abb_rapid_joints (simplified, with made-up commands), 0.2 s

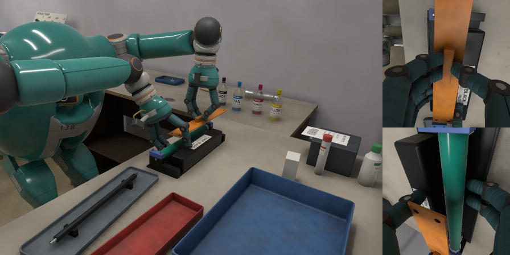R joints 118 54 -76 118 -117 74 93, 538 0 39, 49 25 -84, -86 1 -50, 52, tips 0 -35 145, 12 34 146, -12 34 147. L joints 122 57 -68 93 100 -100 -115, 538 117 93, -1 0 -100, 100 0 -1, 5, tips 0 13 144, 12 -9 146, -12 -9 146. Torso joints 317. Camera 910 -567 379, -47 79 -39, 85 52 5
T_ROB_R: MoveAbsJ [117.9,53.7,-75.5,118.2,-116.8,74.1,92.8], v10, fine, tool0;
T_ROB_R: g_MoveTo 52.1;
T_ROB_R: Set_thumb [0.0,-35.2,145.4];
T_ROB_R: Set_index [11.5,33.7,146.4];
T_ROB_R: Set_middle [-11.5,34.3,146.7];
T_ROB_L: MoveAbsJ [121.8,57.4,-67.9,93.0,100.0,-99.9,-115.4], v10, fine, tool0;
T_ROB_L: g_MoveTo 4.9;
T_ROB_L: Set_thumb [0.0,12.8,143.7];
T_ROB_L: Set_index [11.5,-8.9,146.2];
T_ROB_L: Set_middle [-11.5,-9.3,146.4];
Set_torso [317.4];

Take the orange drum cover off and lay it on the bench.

T_ROB_R: MoveAbsJ [116.5,53.2,-76.4,116.8,-115.8,73.1,91.9], v50, fine, tool0;
T_ROB_R: g_MoveTo 50.1;
T_ROB_R: Set_thumb [0.0,-26.6,145.5];
T_ROB_R: Set_index [11.5,47.4,146.7];
T_ROB_R: Set_middle [-11.5,34.6,146.6];
T_ROB_L: MoveAbsJ [121.0,57.9,-68.7,84.5,100.0,-101.5,-124.5], v300, fine, tool0;
T_ROB_L: g_MoveTo 0.0;
T_ROB_L: Set_thumb [0.0,-21.9,119.9];
T_ROB_L: Set_index [11.5,21.7,127.5];
T_ROB_L: Set_middle [-11.5,22.8,127.2];
Set_torso [319.2];
